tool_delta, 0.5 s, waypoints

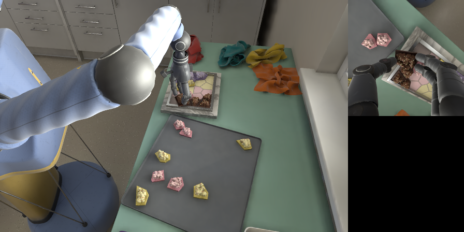R 8 734 817, 0 100 -1, -35 1 94, 47, tips 0 -36 176, 15 33 178, -15 34 178. Base. Camera 835, -2 73 69, 100 3 0

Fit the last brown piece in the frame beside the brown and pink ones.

R508554509499501555485t500508498i500495499m500492498 B500500500
